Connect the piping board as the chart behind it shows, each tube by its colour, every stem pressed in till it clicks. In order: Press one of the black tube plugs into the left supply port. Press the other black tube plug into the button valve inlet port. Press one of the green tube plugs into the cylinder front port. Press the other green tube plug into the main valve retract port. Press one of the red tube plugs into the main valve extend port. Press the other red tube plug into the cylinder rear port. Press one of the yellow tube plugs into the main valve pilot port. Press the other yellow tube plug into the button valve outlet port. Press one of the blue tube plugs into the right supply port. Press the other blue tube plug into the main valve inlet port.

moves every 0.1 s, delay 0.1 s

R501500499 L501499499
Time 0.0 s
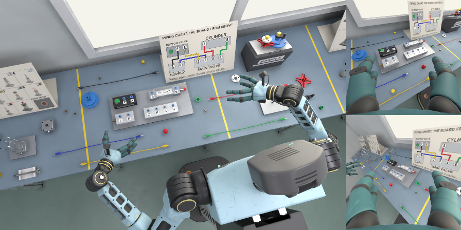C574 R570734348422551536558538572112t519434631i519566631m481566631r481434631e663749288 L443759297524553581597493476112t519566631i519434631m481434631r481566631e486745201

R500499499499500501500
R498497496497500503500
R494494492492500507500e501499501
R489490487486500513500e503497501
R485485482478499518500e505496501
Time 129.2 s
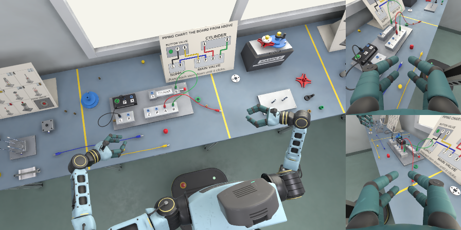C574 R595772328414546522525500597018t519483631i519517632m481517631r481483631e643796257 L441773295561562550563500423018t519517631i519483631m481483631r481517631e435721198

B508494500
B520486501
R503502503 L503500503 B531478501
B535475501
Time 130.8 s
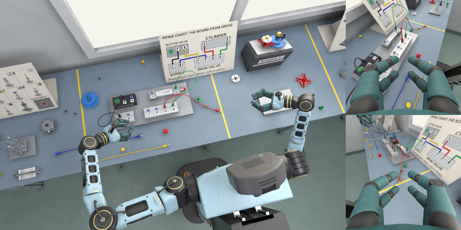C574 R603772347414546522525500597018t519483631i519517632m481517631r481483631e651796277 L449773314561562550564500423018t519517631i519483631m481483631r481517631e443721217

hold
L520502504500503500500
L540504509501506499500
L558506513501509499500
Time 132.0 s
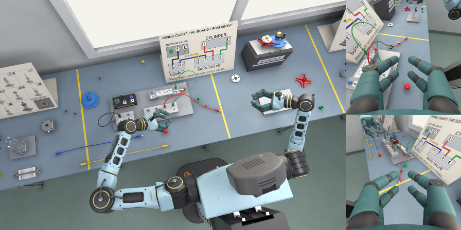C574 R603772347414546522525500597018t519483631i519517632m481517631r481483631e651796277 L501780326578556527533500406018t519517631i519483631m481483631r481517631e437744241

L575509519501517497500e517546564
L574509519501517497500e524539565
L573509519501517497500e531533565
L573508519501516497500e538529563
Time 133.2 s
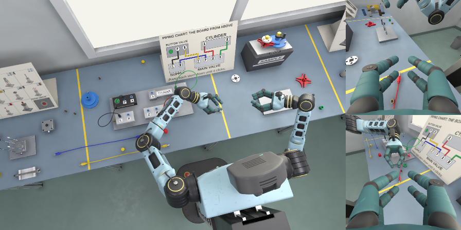C574 R603772347414546522525500597018t519483631i519517632m481517631r481483631e651796277 L562800349587546482480500402018t519517631i519483631m481483631r481517631e478771293

L504540505
L504527500
L502513499500500501500
hold
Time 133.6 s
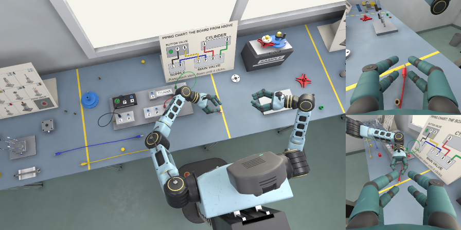C574 R603772347414546522525500597018t519483631i519517632m481517631r481483631e651796277 L564812351587545479477500403018t519517631i519483631m481483631r481517631e484774294

L499500499
hold
hold
hold
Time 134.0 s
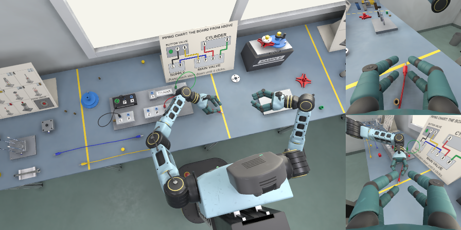C574 R603772347414546522525500597018t519483631i519517632m481517631r481483631e651796277 L564813351587545479477500403018t519517631i519483631m481483631r481517631e485774294

L499499499
L498499499
hold
hold
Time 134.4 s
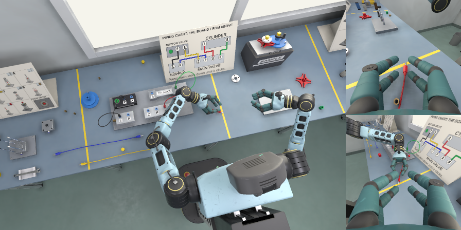C574 R603772347414546522525500597018t519483631i519517632m481517631r481483631e651796277 L564813351587545479477500403018t519517631i519483631m481483631r481517631e484774294

hold
hold
L503503496501504500500
L506508493501507500500
L506513493501507500500
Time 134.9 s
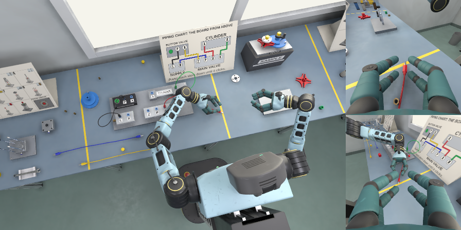C574 R603772347414546522525500597018t519483631i519517632m481517631r481483631e651796277 L564814350586545476473500404018t519517631i519483631m481483631r481517631e486774294

L503516496
L501512498
hold
L499502498
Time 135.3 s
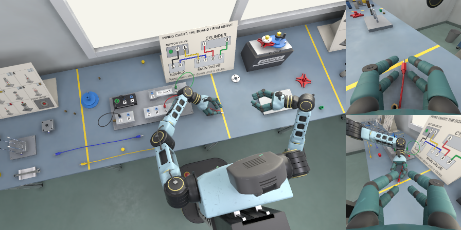C574 R603772347414546522525500597018t519483631i519517632m481517631r481483631e651796277 L565818349585545473470501405018t519517631i519483631m481483631r481517631e490775295

Lt500495500i500505500m500505500r500495500
hold
Lt500495500i500505500m500505500
Lt500495500i500505500m500505500r500495500
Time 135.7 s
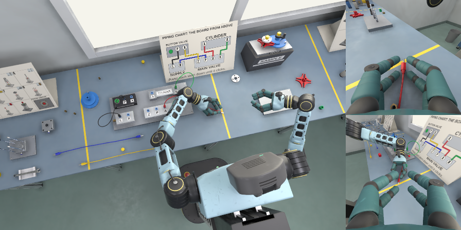C574 R603772347414546522525500597018t519483631i519517632m481517631r481483631e651796277 L565818349585546473470501405010t519513631i519487631m481486631r481515631e490775295

Lt500495500i500505500m500505500r500494500
Lt500495500i500505500m500506500
Lt500495500i500505500m500506500r500493499
Lt500494500i500505500m500506500r500493499
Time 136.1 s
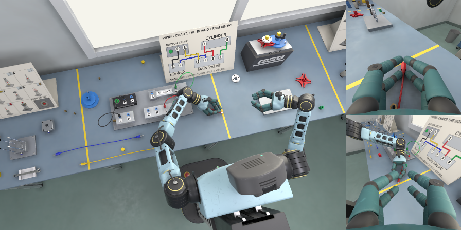C574 R603772347414546522525500597018t519483631i519517632m481517631r481483631e651796277 L565818349585546473470500405000t519507631i519492631m481491631r481513632e490775295

Lt500494500i500506500m500506500r500493499
Li500507499m500501499r500498499
Lt500495498i500506498m500505498r500494498
Lt500491496i500512494m500511495r500488495
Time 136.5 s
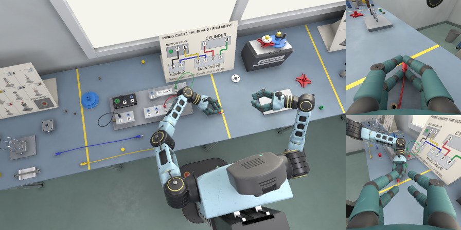C574 R603772347414546522525500597018t519483631i519517632m481517631r481483631e651796277 L565818349585546473470500405000t519505633i519492633m481494632r481512632e490775295

Lt500491495i500513494m500512495r500486495
Li500513494
hold
hold
L500501500r500487495
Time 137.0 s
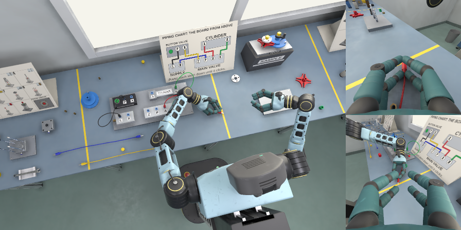C574 R603772347414546522525500597018t519483631i519517632m481517631r481483631e651796277 L565818349585546473470500405000t519504632i519493633m481495632r481511632e490775295

L500499500
L500495500
L499486499e492494501
L499470499
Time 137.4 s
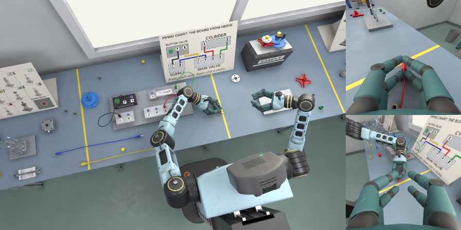C574 R603772348414546522525500597018t519483631i519517632m481517631r481483631e651796277 L565818349585546473470500405000t519504632i519493633m481494632r481511632e490775295

L499462498
L499471498
hold
hold
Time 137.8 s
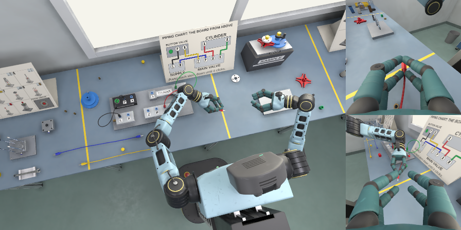C574 R603772347414546522525500597018t519483631i519517632m481517631r481483631e651796276 L565807349585546474470501405000t519504632i519493633m481494632r481511632e485771295

hold
L500499499
hold
hold
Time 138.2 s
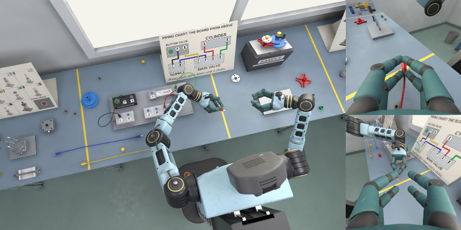C574 R603772347414546522525500597018t519483631i519517632m481517631r481483631e651796276 L565807349585546473470500405000t519504632i519493633m481494632r481511632e485771296

hold
hold
hold
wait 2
L487485501506499500500
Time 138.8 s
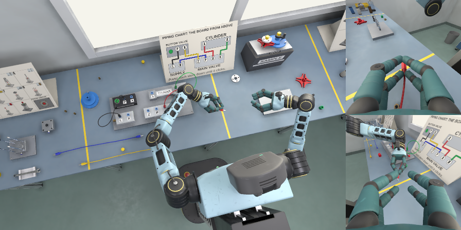C574 R603772347414546522525500597018t519483631i519517632m481517631r481483631e651796276 L565807349585546473470501405000t519504632i519493633m481494632r481511632e485771296

L474470504514498500500
L463460504523497501500
L458459501530497502500
L453466494535497505500e445487466
